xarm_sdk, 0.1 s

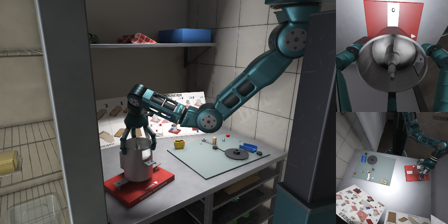R 372 435 191, 1 0 -100, -100 -6 -1, 118, tips 0 -68 153, 58 34 153, -58 34 153. Base. Camera -501 546 601, 92 -26 -29, -27 -96 -1
arm.set_servo_cartesian([372.4, 434.5, 190.5, -179.7, 0.0, -86.4])
arm.set_gripper_position(681)
arm.move_thumb(0.0, -67.8, 152.8)
arm.move_index(58.4, 33.7, 152.6)
arm.move_middle(-58.4, 33.7, 152.6)
base.move(0.0, 0.0, 0.0)

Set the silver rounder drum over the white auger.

arm.set_servo_cartesian([372.1, 433.4, 189.5, -179.9, 0.0, -86.6])
arm.set_gripper_position(597)
arm.move_thumb(0.0, -30.7, 149.6)
arm.move_index(10.3, 6.2, 142.5)
arm.move_middle(-10.1, 6.1, 143.4)
